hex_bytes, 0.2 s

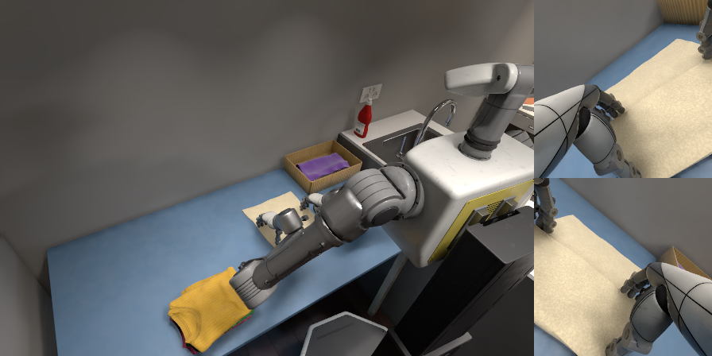R 253 1054 969, -2 100 3, -55 -4 84, 84, tips 10 1 134, 25 102 136, 7 101 135, -11 102 131. L 76 1054 863, -2 100 4, 55 4 -84, 94, tips 10 3 134, 25 -106 135, 6 -108 135, -12 -106 132. Base. Camera 1081, 4 66 75, 100 -5 0

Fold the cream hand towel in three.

8008008008008008001AF7FE80B8008017DE8018017D88018007D98018007FA7F68008008000B180B7E98008018138008018258007FF81880C800800800
